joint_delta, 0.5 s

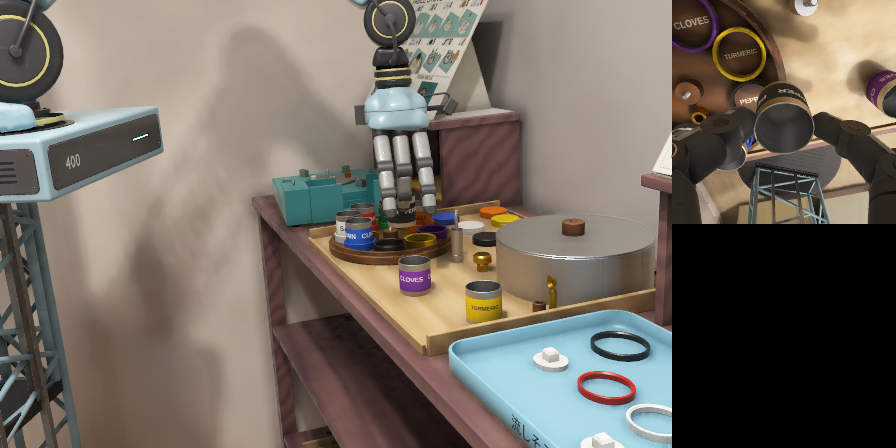R joints -49 37 -26 118 23 31 84, 570 247 127, 2 -7 -100, 24 -97 7, 41, tips 0 -33 176, 30 99 175, 0 31 177, -30 99 175. Torso joints 562. Camera 700 -925 402, -20 95 -26, 98 18 -7

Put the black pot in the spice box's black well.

R452492486513504505557485t500511497i500496502m500483495r500495502
